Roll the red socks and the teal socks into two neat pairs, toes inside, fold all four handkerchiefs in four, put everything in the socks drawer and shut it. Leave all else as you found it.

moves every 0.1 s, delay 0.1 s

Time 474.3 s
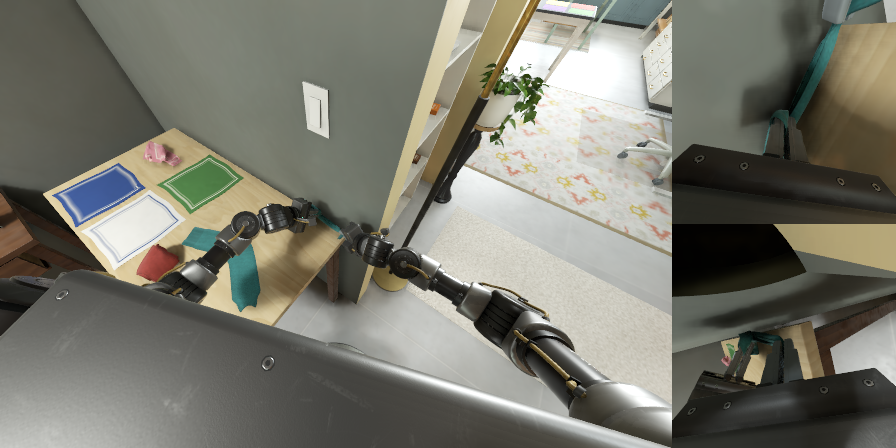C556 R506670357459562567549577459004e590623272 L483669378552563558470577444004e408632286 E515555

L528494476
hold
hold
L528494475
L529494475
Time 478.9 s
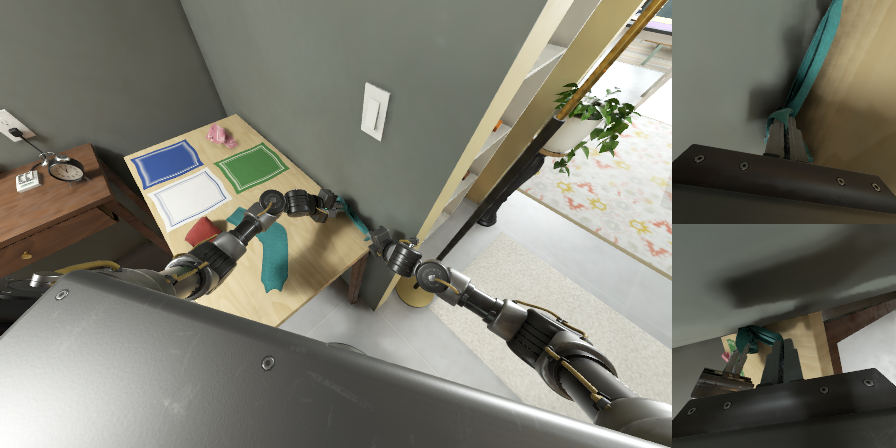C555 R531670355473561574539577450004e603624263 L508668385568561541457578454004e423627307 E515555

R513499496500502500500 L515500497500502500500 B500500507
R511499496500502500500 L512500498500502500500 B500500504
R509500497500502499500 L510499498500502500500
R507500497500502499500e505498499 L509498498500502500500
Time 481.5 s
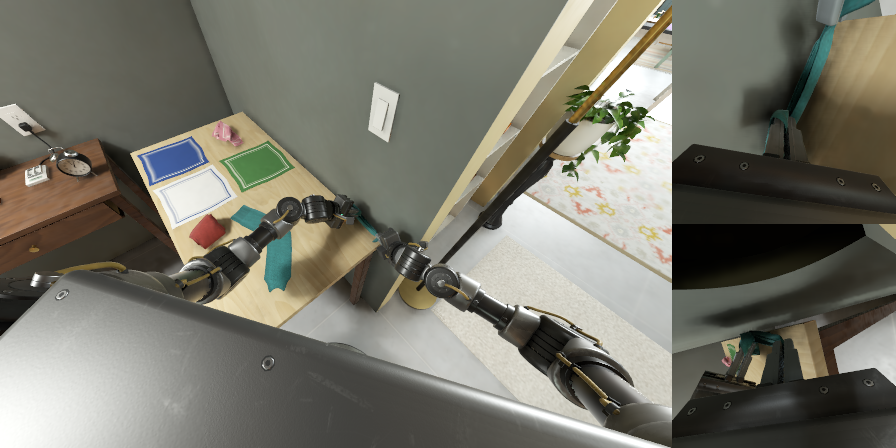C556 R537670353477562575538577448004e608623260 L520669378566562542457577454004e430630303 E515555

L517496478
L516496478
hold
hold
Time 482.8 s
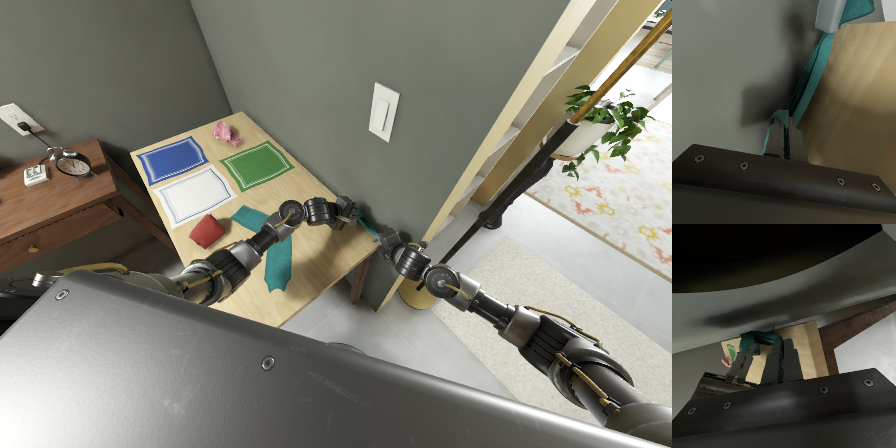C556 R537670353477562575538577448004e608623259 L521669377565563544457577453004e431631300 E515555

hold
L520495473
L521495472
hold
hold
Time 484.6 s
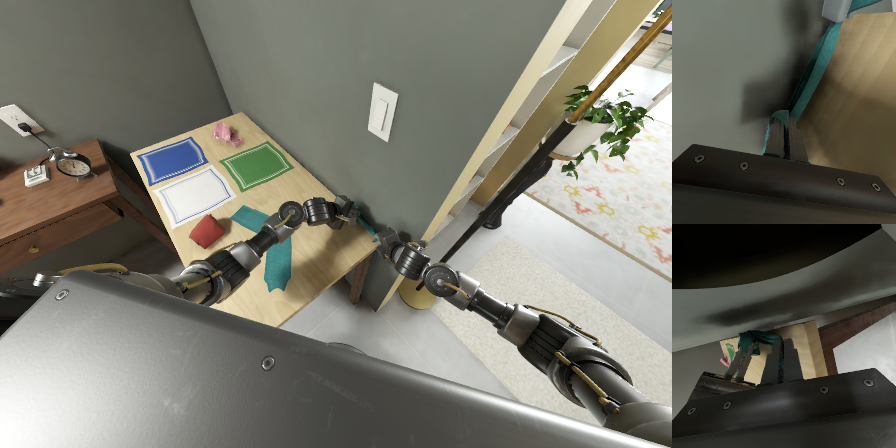C556 R536670354478564574542575449004e606623262 L518669380562563546458577452004e430631302 E515555

R490500493496493487500 L501496496499509498500
R490500494495492487500 L500497497499508498500
R490500493495492487500 L499496499499507497500
R491500493496493487500 L498496500499507498500
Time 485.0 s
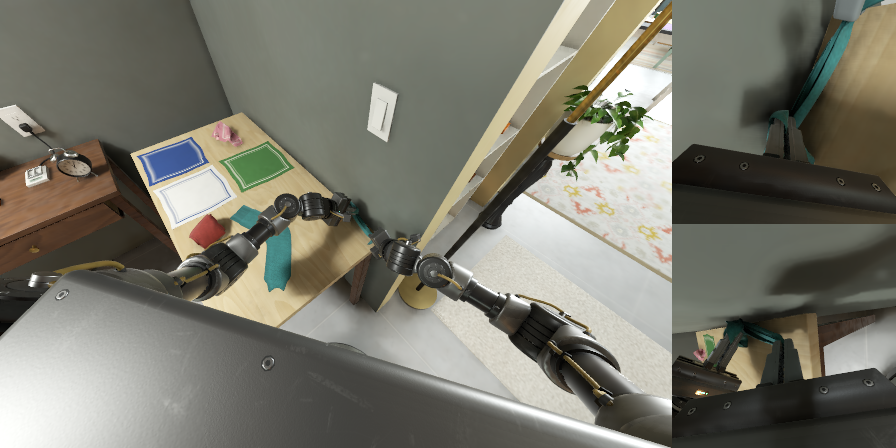C555 R532671352482571568560562450004e603622268 L517668381567562540456577454004e428628306 E515555

R491500494496493487500e486496516 L497496501500507498500
R491502495495492487500 L496497502500505498500
R490503496494492489500 L495498502
R490504496494491490500 L496498502
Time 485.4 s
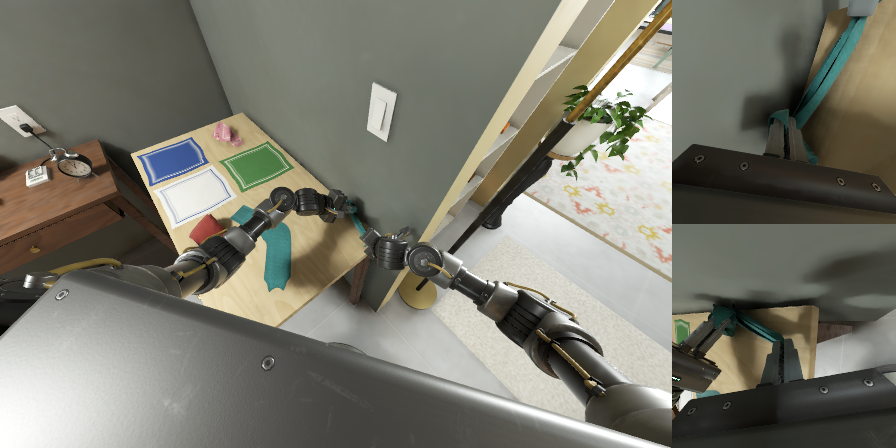C555 R528671351488577563574549454004e598620273 L515668383571561536455578457004e427626309 E515555

R490504496494491490500 L497498502500501500500
R491504497494491490500 L497498503
R491504498493491490500 L496499504
R491504498493491489500 L496499504
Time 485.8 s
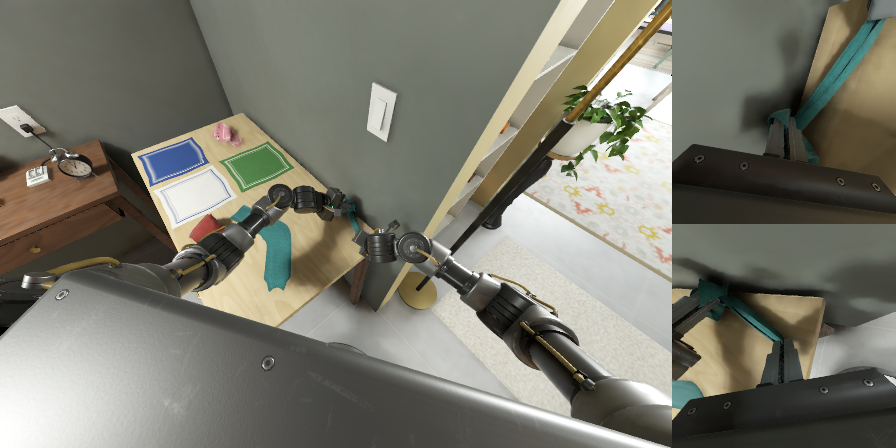C555 R523673350492584553586533462004e587621278 L513667385571561535454578457004e426625311 E515555

R490503497494491489500 L496499503
R492503498495493492510e480495511 L496499502
R496502499497496496500 L498499501
R500501499
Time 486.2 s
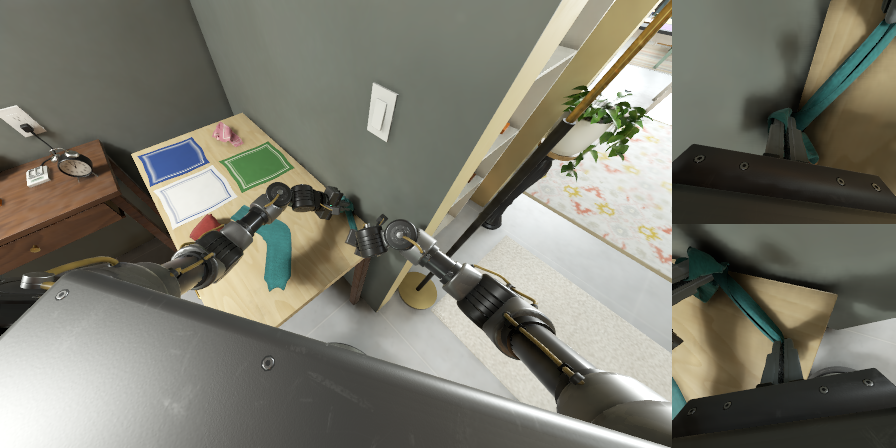C555 R520675350497588547593520469014e580619282 L512667386571561535454578457004e426624312 E515555

hold
R500499500500500500513
R500500500
hold
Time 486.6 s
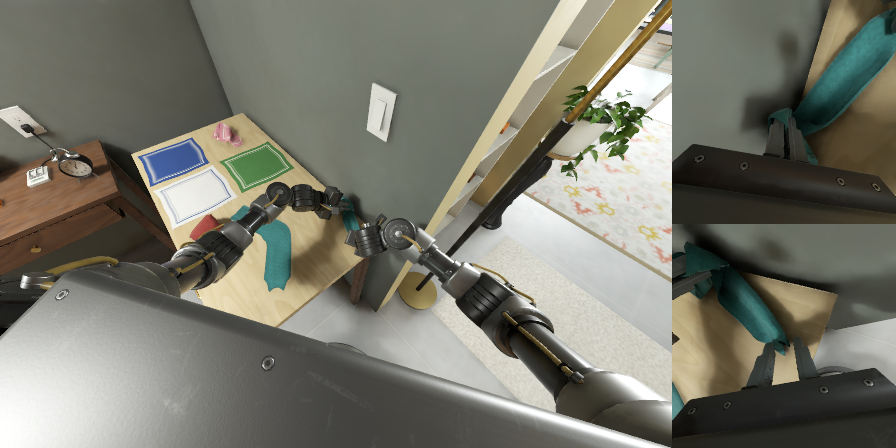C555 R520675350497588547593520469027e580620282 L512667386571561535454578457004e426624312 E515555

R500500500
R500500500500500500514
hold
hold
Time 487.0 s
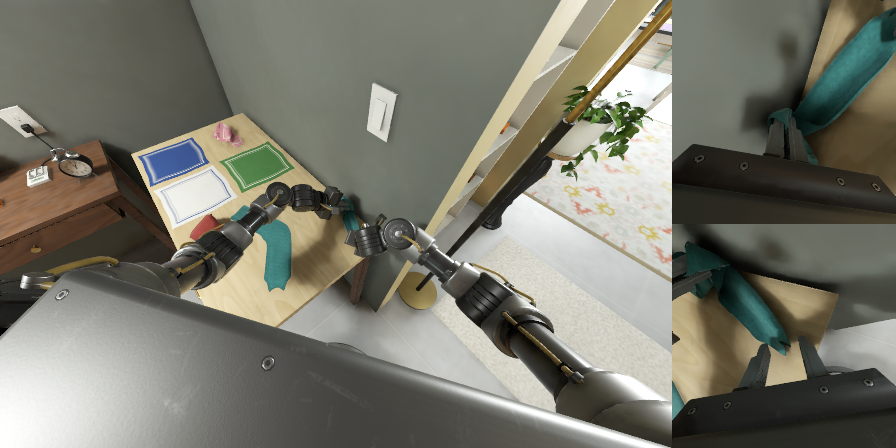C555 R520675350497588547593520469041e579620282 L512667386571561535454578457004e426624312 E515555

R501501500
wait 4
L500500501
L498501502
L497502502
hold
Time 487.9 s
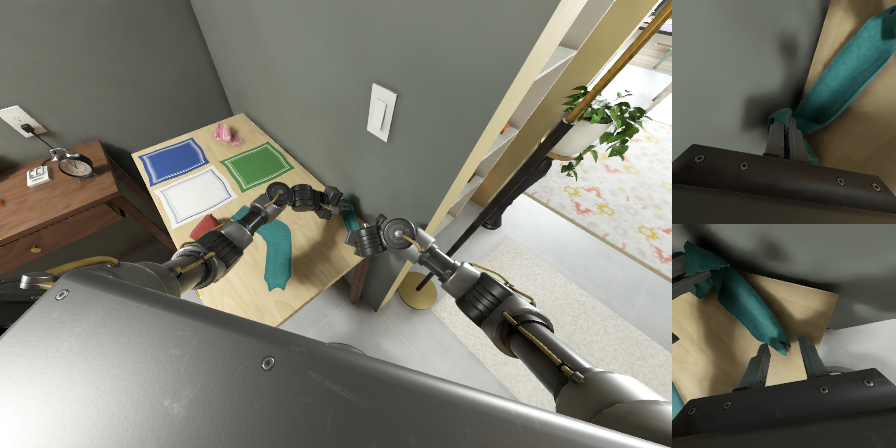C555 R520675350497588547593520469041e579620282 L511668387571561535454578457004e425624312 E515555

L500500501
hold
hold
hold
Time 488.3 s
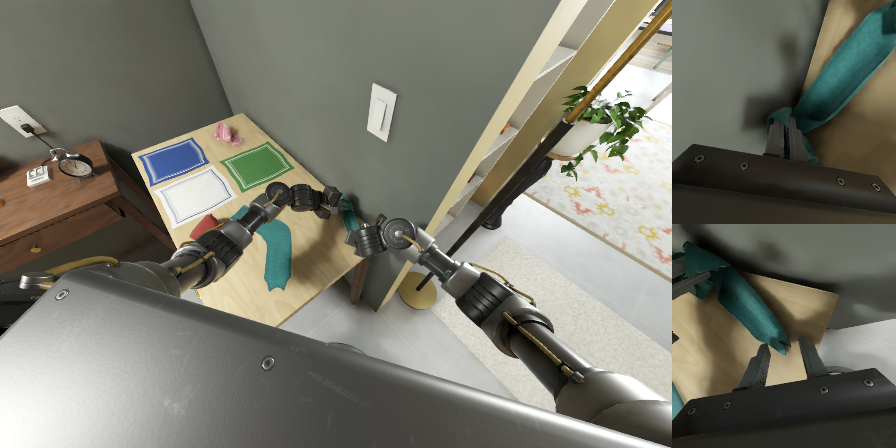C555 R520675350497588547593520469041e580620282 L511668387571561535454578457004e425624312 E515555

R500493498496496498508 L499500500
R499486496492492496516
R496481496490489496500e475489517
R494482496490488496510e491461538
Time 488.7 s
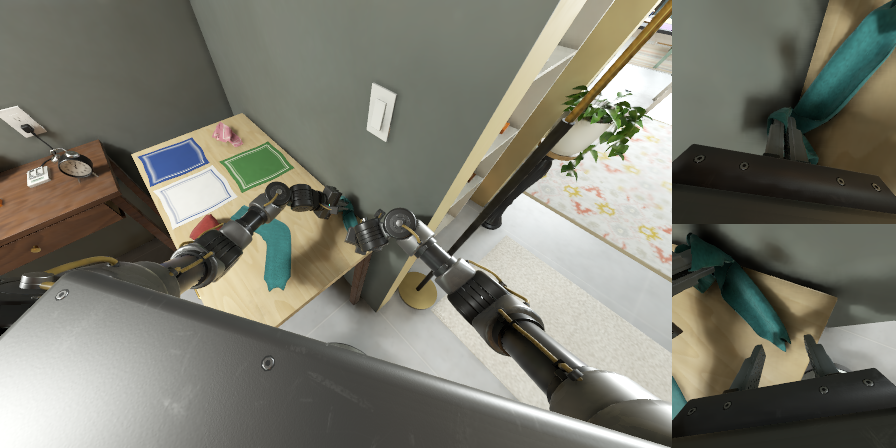C555 R519671349496592539596514477057e573618285 L511668387571561535454578457004e425624312 E515555

R497481496490488495500e506432555
R504482496489490494500e506430549
R506489496492494495500e500457527
R503495497496498498500 L501499499
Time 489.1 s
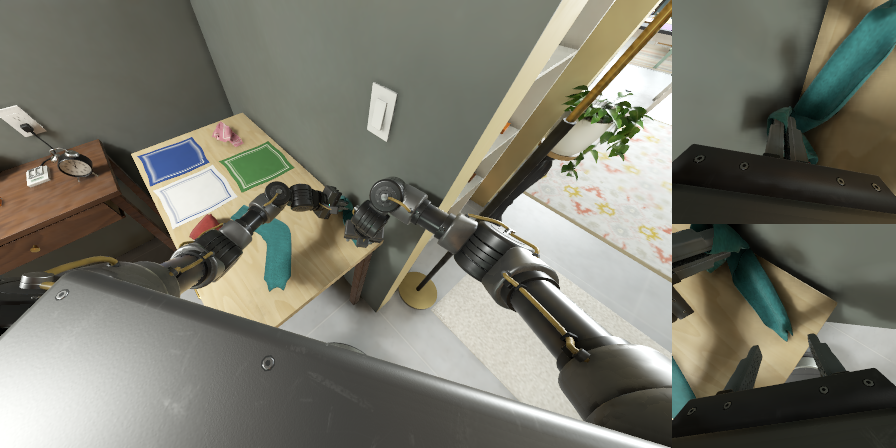C555 R519664347498596527599505490065e575595302 L511668387571561535454578457004e425624312 E515555

hold
hold
R500500500 L500500500
hold
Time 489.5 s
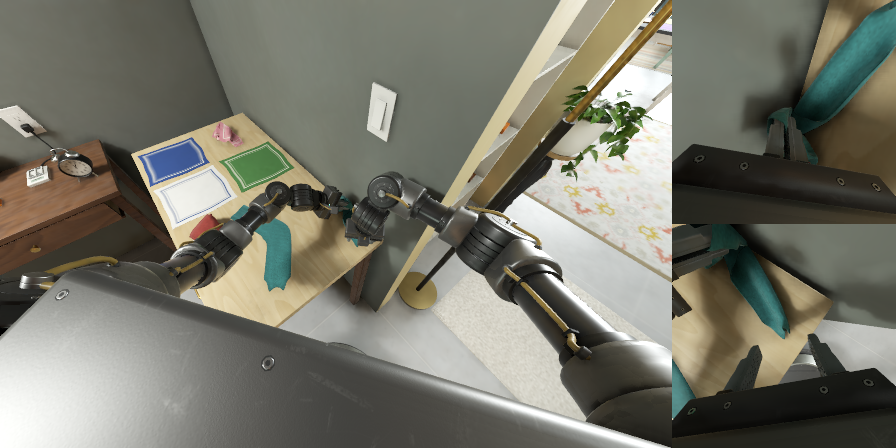C555 R520664347498597526599505490065e574594303 L511668387571561535454578457004e425624312 E515555

R499499500
R499499500
R499500500
hold
hold
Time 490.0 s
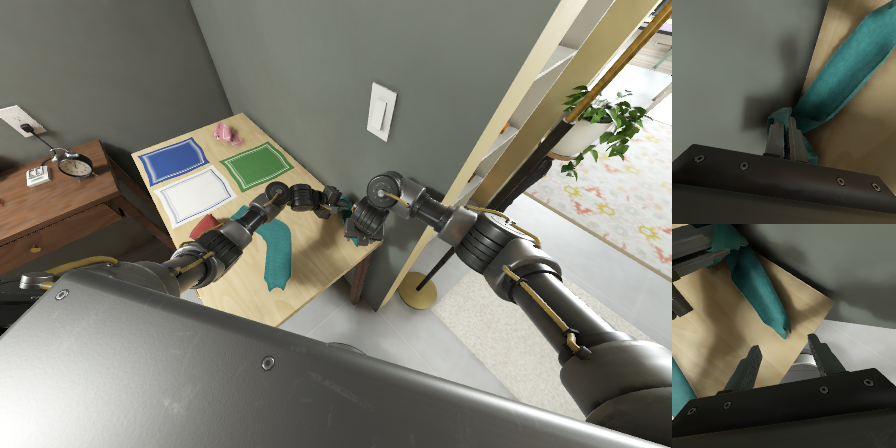C555 R519664347498597526599505490065e574594303 L511668387571561535454578457004e425624312 E515555

R500500500
hold
R501500500 L501500500 B500500501
R502500499 L503500500 B500500504
R504500499500501500500 L505499499500501500500 B500500508
R505500499 L507499499 B500500511
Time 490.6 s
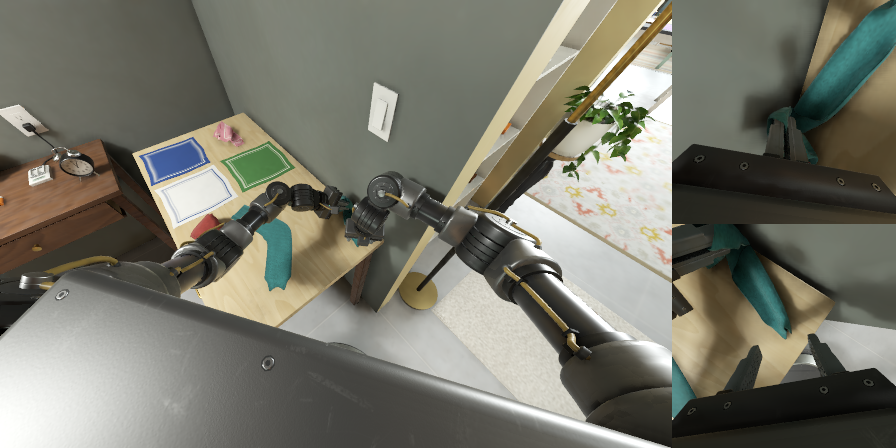C555 R520664347498597526599505489065e575594303 L512668387571561535454578457004e426623313 E515555

R507499499500502500500e506496501 L509500499500502500500 B500500514
R509499498500502500500e509493502 L512500498500502500500 B500500517
R512500498500503500500e511494501 L515500498500503500500 B500500520
R514500497500503500500e512496500 L518500497500503500500 B500500520
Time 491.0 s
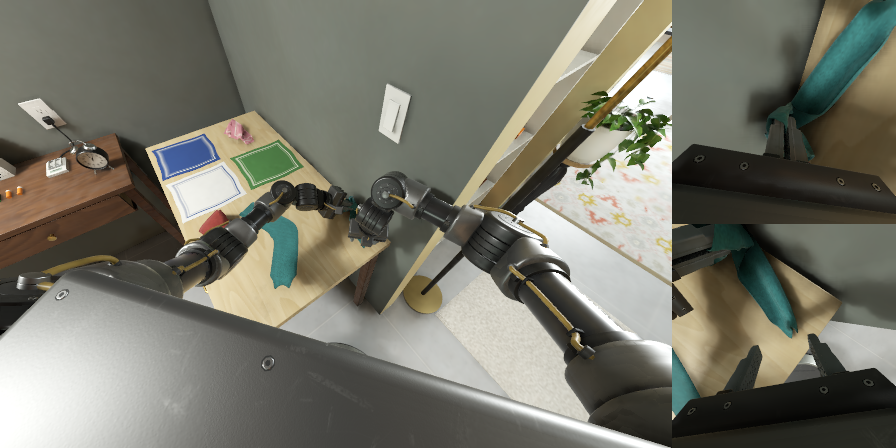C555 R524664346499597526599504486065e578593303 L517668387572561532453578459004e430623314 E515555

R515499496500503500500e514496499 L521500497500503500500 B500500521
R517500496500504500500e515496499 L523500496500504500500 B500500521
R518500495500504500500e515496498 L523499496500504500500 B500500521
R518500495500504500500e515497498 L523499496500504500500 B500500519
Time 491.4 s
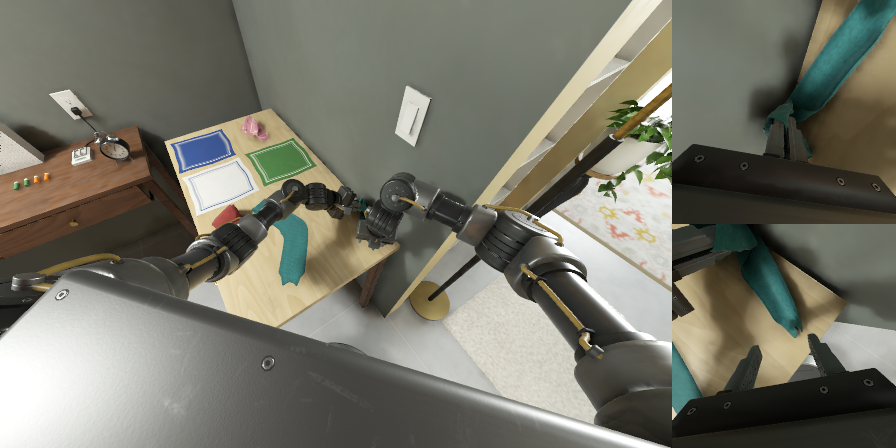C555 R531664345501597526598504481065e585591302 L526668385574561528450578461004e436621317 E515555

R517500495500504500500e515497497 L522500495500504500500 B500500516
R516500495500504500500e514498497 L521500495500504500500 B500500513
R514499495500503500500 L519499496500503500500 B500500510
R511500496500503500500 L516500496500502500500 B500500507
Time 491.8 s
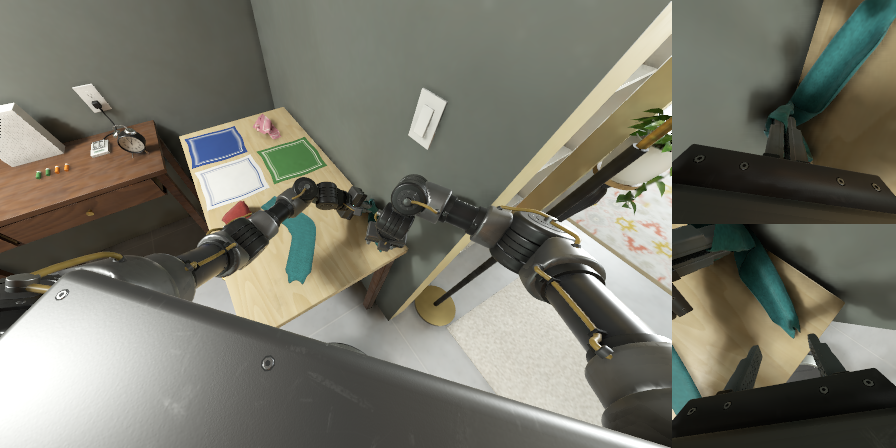C555 R537664342502597526597505476065e590590301 L535668383575561524448578464004e443619319 E515555

R509500497 L512499497500502500500
R508500497500502500500 L509499497
R506500498 L508500497500501500500
R504500498 L505500498500501500500
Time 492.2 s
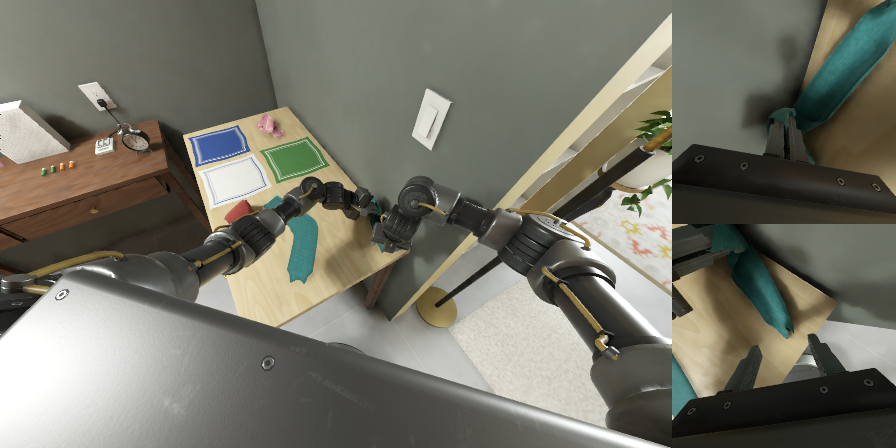C555 R541664341503597526596505473065e593591300 L539668382576561523447578465004e447618319 E515555

L503499499
hold
L500500500
hold
hold
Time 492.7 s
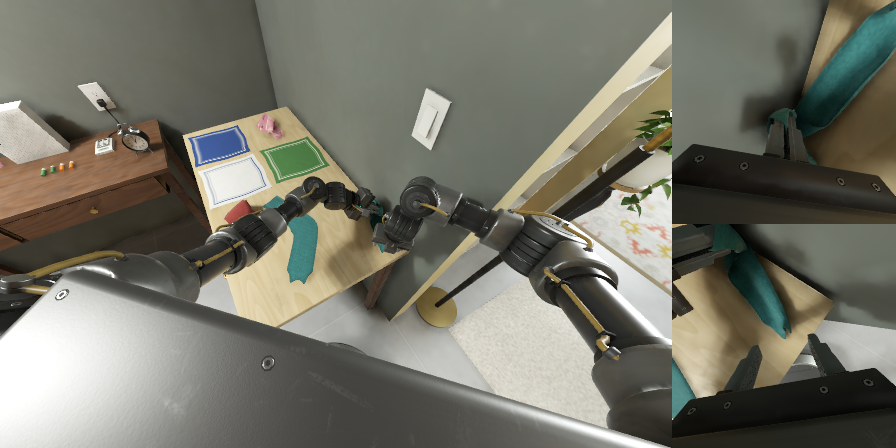C555 R541664341503597526596505473065e594591300 L540668382576561522447578465004e447617320 E515555

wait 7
R499500500500499500500
R498500500500498500500
R496500500501496500500
R494500501502494500500
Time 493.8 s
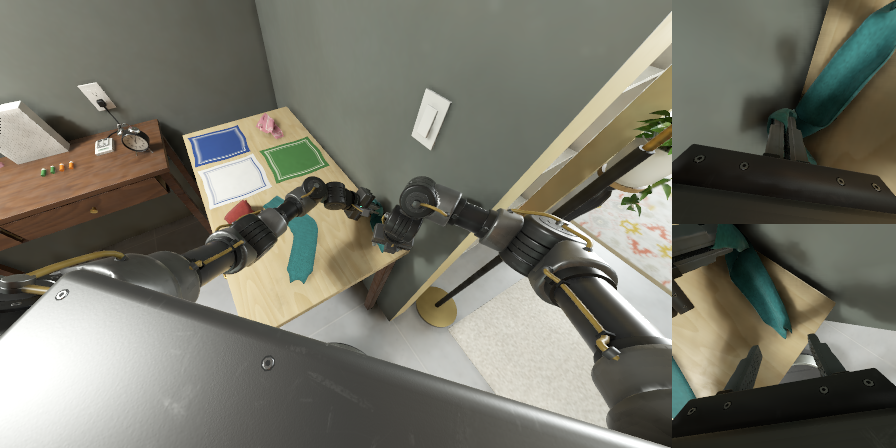C555 R540664341502596526597505476065e593591300 L540668382576561522447578465004e447617320 E515555

R492500501502492500500e500506497
R491500501502491500500e498507497
R489500501502489500500e498507497
R488499502503487499500e498507497
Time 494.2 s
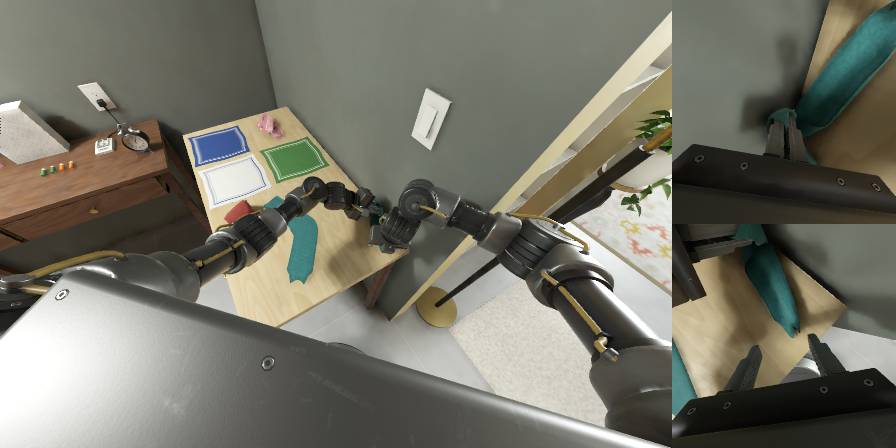C555 R537664342499596529599505487065e593593299 L540668382576561522447578465004e447617320 E515555

R486498503504486499500e498508496
R485498503505484499500e498509496
R484498502505483499500e498510495
R484497503506482498500e497510495
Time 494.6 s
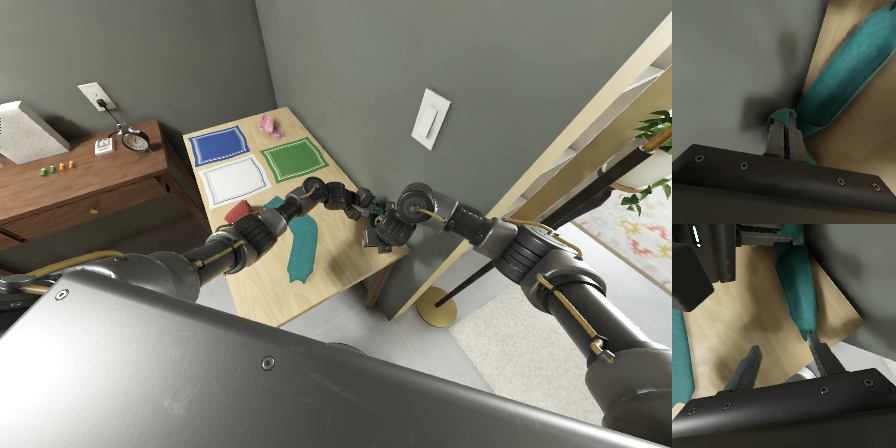C555 R530663343493594534599503513065e592597297 L540668382576561522447578465004e447617320 E515555

R483497503506482497500e496510495
R483496503507481497500e496512494
R483495503508480496500e497513493
R484495504509479495500e497513492
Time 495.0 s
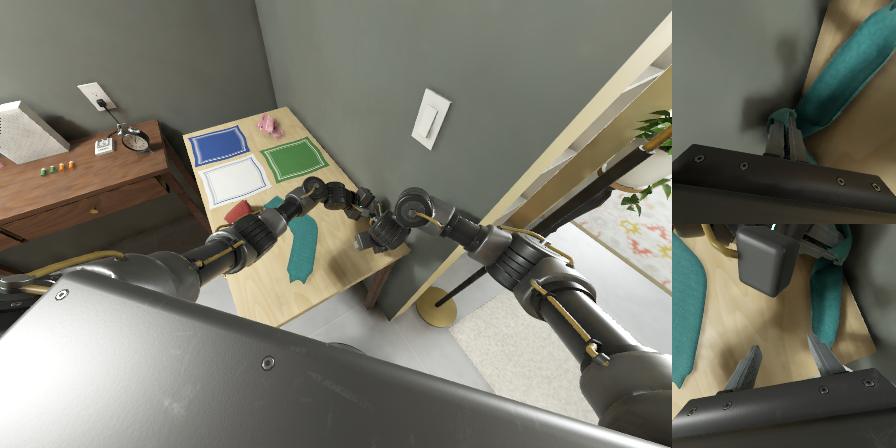C555 R523662344487590540592496540065e590601295 L540668382576561522447578465004e447617320 E515555

R484494504510479494500e496513492
R484493505510479493500e496514491
R485493504510479492500e496514491
R487491505511479491500e496514490
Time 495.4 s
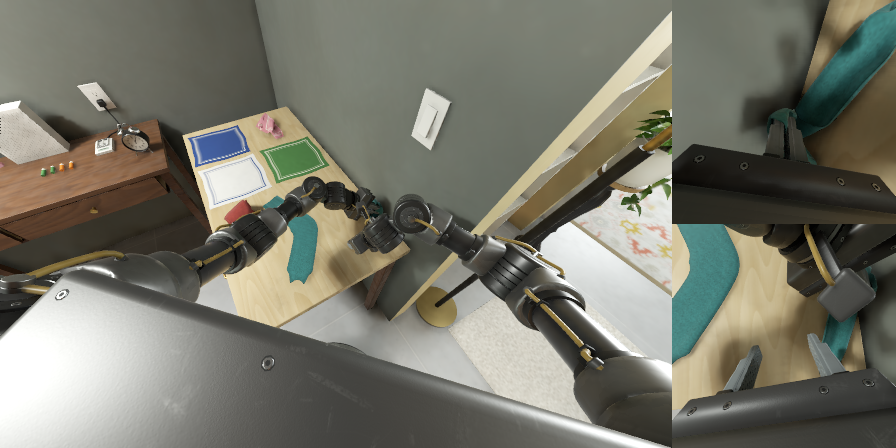C555 R517659347482586548574480564065e588607291 L540668382576561522447578465004e447617320 E515555

R489491504511479490500e496515489
R490491504512479489500e495515489
R492491504512480488500e495515488
R494491504511480486500e494515488
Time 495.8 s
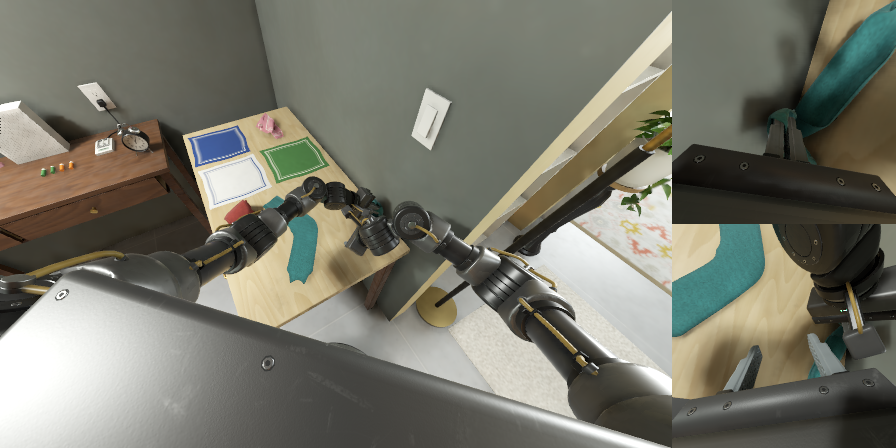C555 R512655348479581555547459578065e586613287 L540668382576561522447578465004e447617320 E515555

R496491504511481485500e494514488
R498492503510482484500e495514488
R501492503510482484500e495514486
R503492502509483483500e495514486
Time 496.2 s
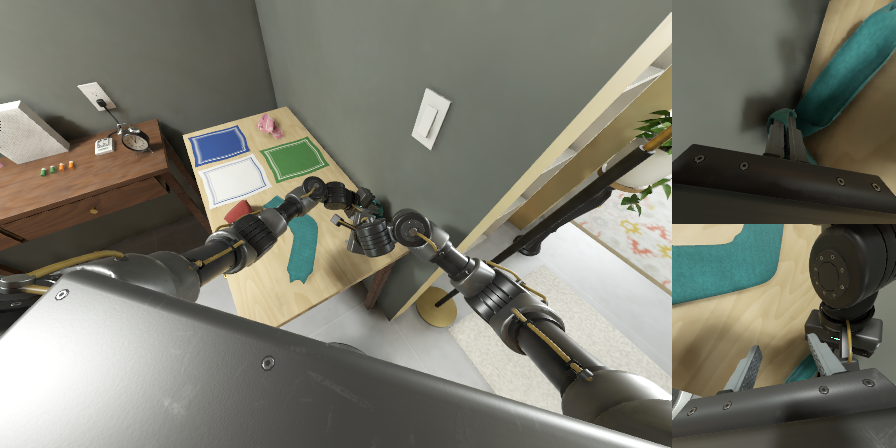C555 R511652350481577561514440579065e583619282 L540668382576561522447578465004e447617320 E515555

R506494501508484482500e495514485
R507494501507484481500e494513486
R509495500505484480500e494513487
R510496498504484480500e494511486
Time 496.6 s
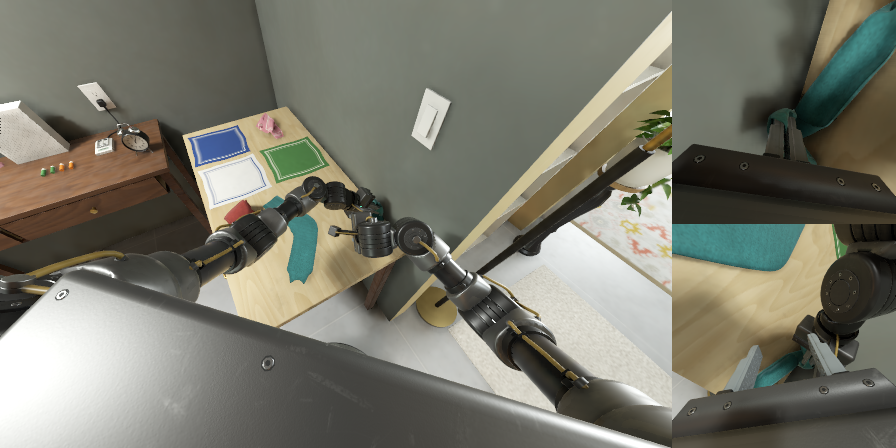C555 R514649351487575565479434572065e580625276 L540668382576561522447578465004e447617320 E515555

R512498497503485480500e495511485
R514500496502486480500e496511486
R515501495501485480500e496510486
R515501494499485480500e495509487
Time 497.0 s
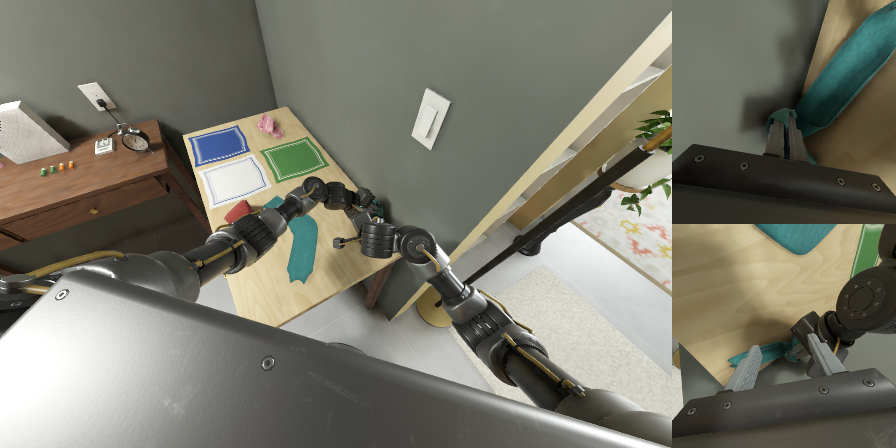C555 R520649349494576564446443562065e577630269 L540668382576561522447578465004e447617320 E515555

R515502493498486481500e495508486
R515503492497486482500e496508487
R516504491496486483500e496508487
R516505490495486483500e495507487
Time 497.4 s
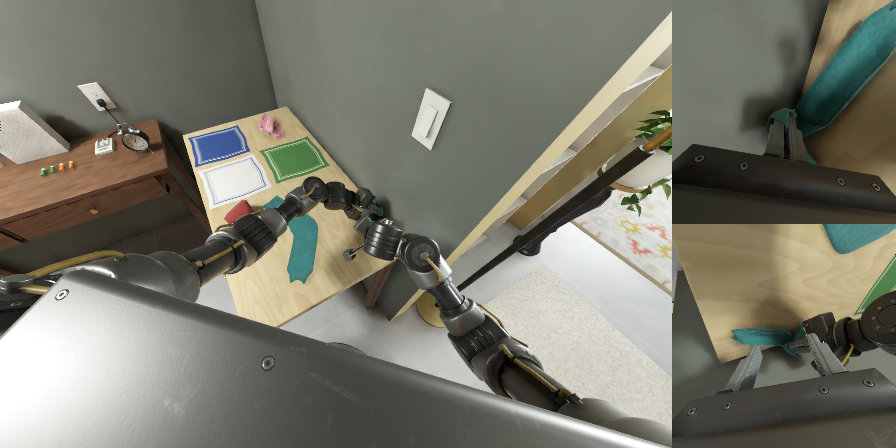C555 R527651346502580560422464550065e575634263 L540668382576561522447578465004e447617320 E515555

R516506489494486484500e495507487
R515506488493487485500e496506488
R515507487493487486500e496506487
R514506487493487488500e496506488
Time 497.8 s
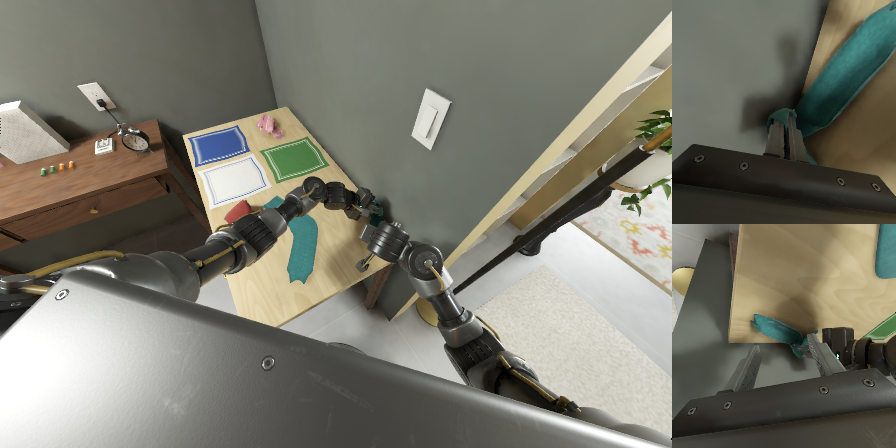C555 R533653341508584553407487536065e573637258 L540668382576561522447578465004e447617320 E515555

R513506487493488489500e496505489
R512506487493488490500e496504490
R511506488493488491500e497504490
R510506488493489493500e497504491
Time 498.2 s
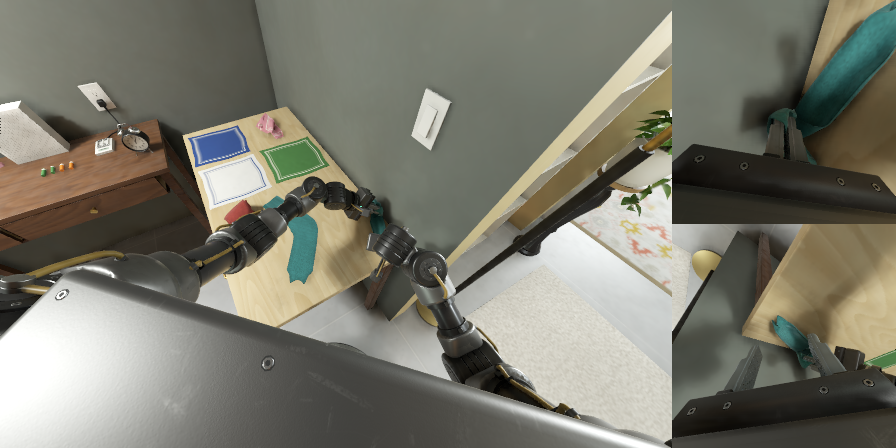C555 R538656335512588546402503519065e571639253 L540668382576561522447578465004e447617320 E515555

R509506489493490493500e497503492
R508505489494491494500e497503493
R507505490494492495500e497503494
R506504491495493496500e498502495
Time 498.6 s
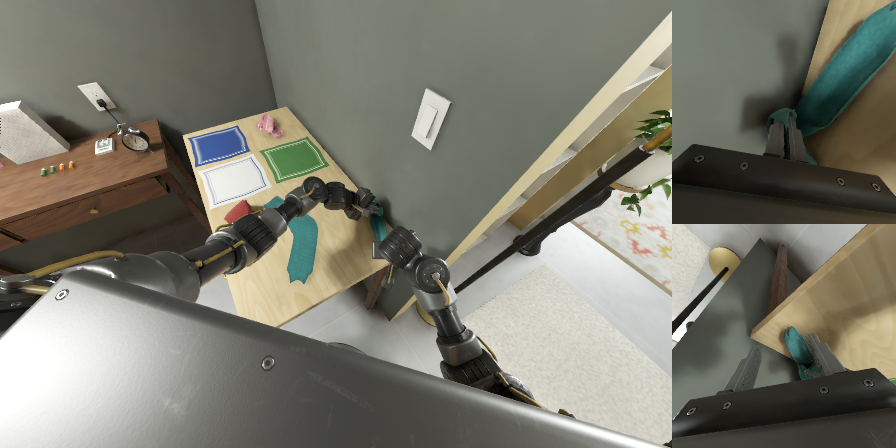C555 R542658331513591540401513504065e569640249 L540668382576561522447578465004e447617320 E515555

R505503492495494497500e498501495
R504503493496495497500e498501496
R503502495497496498500e499501497
R503501496498497498500e500501498
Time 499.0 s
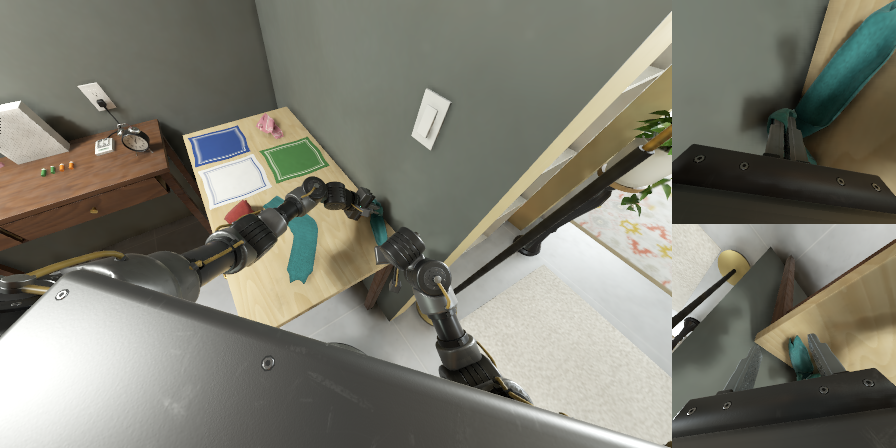C555 R544660328514593535402517495065e569641247 L540668382576561522447578465004e447617320 E515555

R502501498
hold
hold
hold
R498505514497499503500
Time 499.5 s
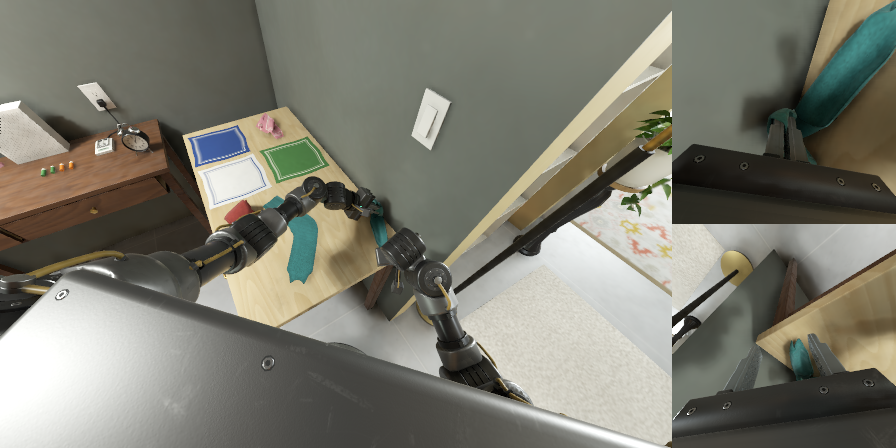C555 R544660328515593535402518494065e569641247 L540668382576561522447578465004e447617320 E515555

R497510527495499505500
R497508522496499504500
R499503509e502497507
R500500501e509499502
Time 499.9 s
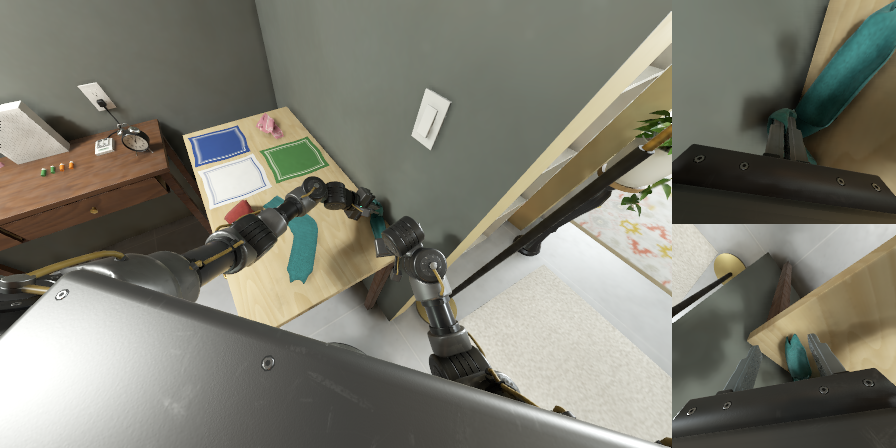C555 R543663335509595530401512492065e564639252 L540668382576561522447578465004e447617319 E515555

R500504511498500502500e499496510
R498509526495499505500e483492520
R496513536494498506500e477487529
R495514536494498506500e481485530
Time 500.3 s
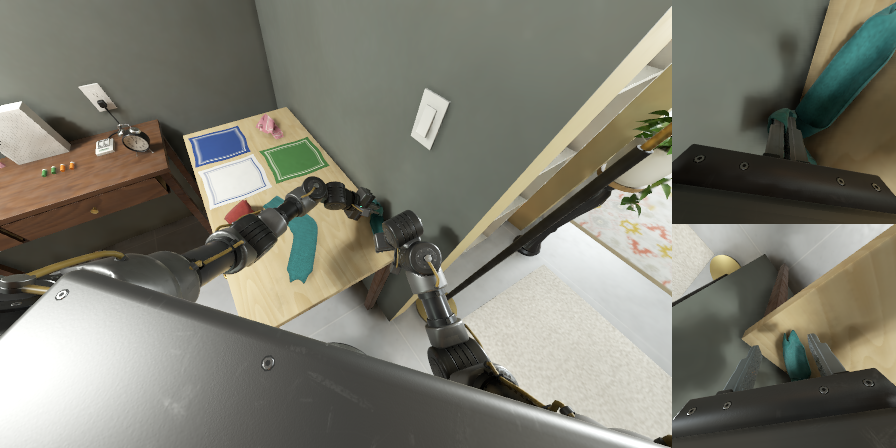C555 R543665343505597525401508491065e559636260 L540668382576562522447578466004e447618320 E515555

R496515523496499504500e490489521
R499516508
R500518500
R501518500
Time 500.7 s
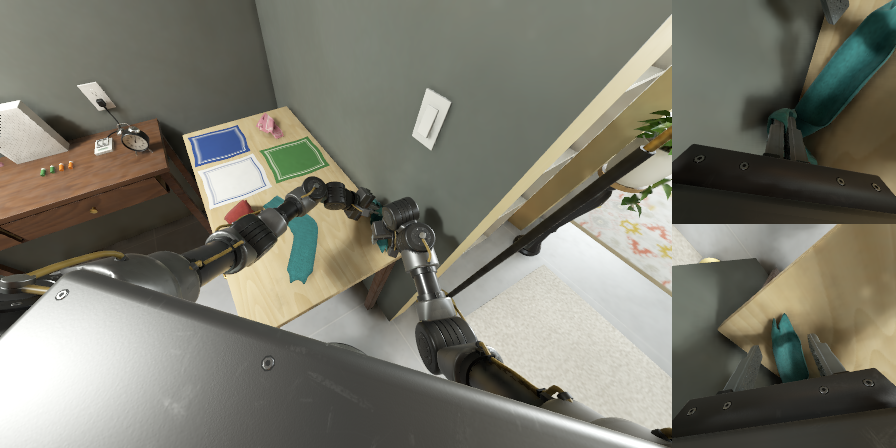C555 R542672350500598520401503489065e558633265 L540668382576561522447578465004e447617320 E515555

R500513500
hold
R500501500
hold
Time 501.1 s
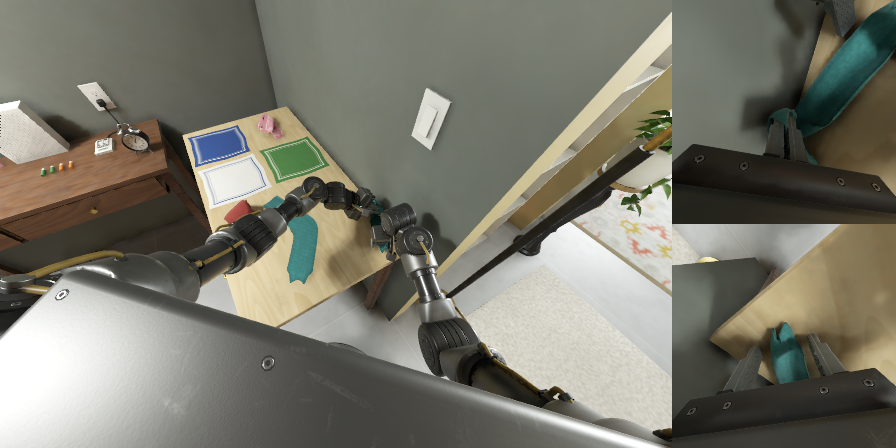C555 R542677350500598521401503489065e559634264 L540668382576561522447578465004e447617320 E515555

R500500500500500500490
hold
hold
hold
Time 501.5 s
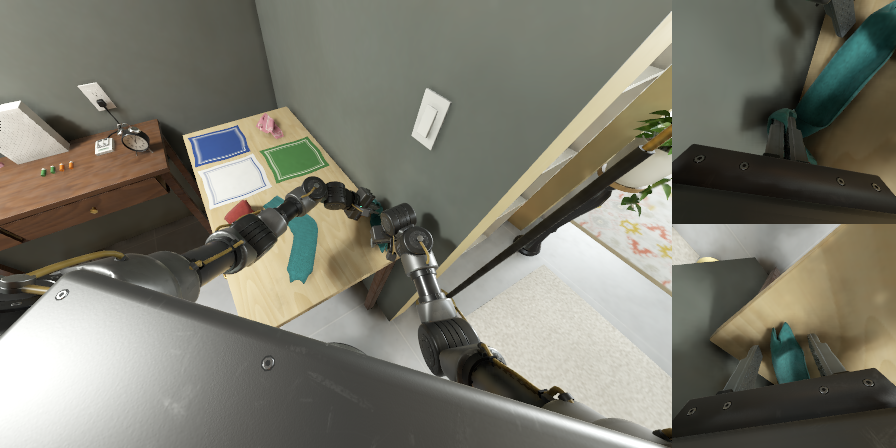C555 R542677350500598521401503489058e558634265 L540668382576561522447578465004e447617320 E515555

hold
hold
R500500500500500500489
hold
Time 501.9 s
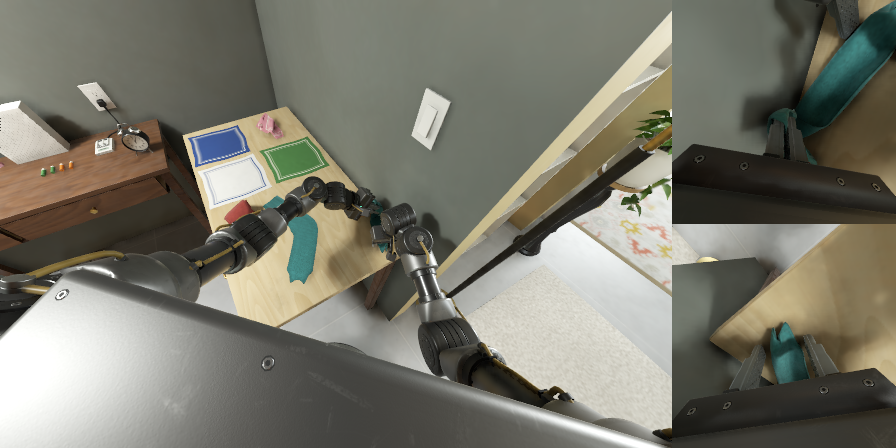C555 R542677351500598521401503489044e558634265 L540668382576561522447578465004e447617320 E515555

hold
hold
R500500500500500500489
hold
hold
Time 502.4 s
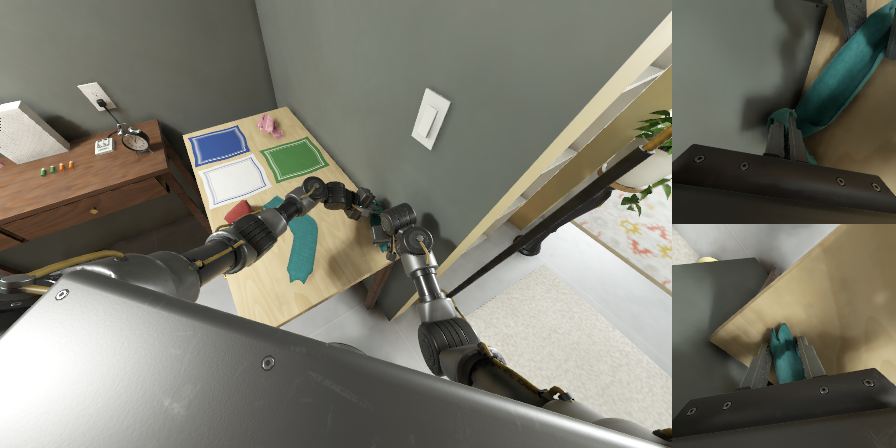C555 R542677351500598521401503489033e558634265 L540668382576561522447578465004e447617320 E515555

hold
R500500499500500500490
hold
R500500500500500500497
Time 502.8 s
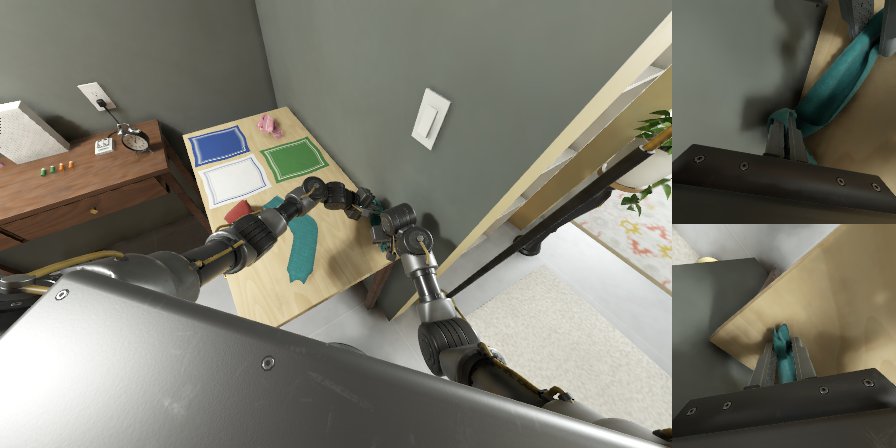C555 R542677350500598521401502489023e558634264 L540668382576561522447578465004e447617320 E515555

hold
hold
hold
R500500500500500500490
hold
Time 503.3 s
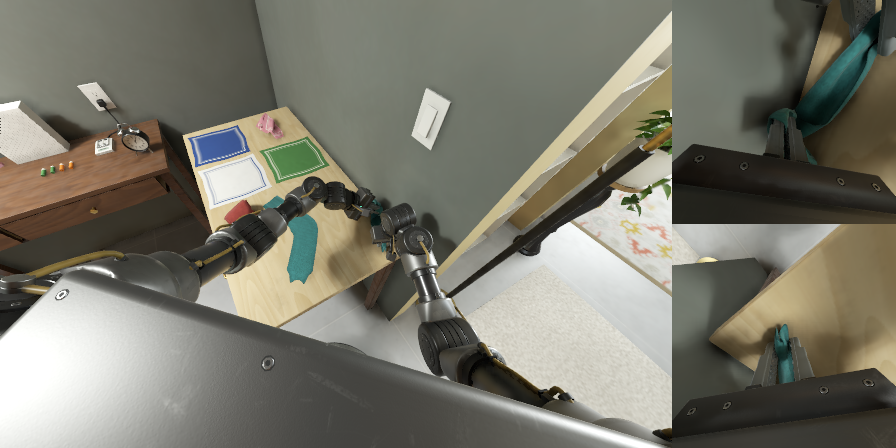C555 R542677351500598521401502489013e558634265 L540668382576561522447578465004e447617320 E515555

hold
hold
R500499499500500500495
R500499499500500500495
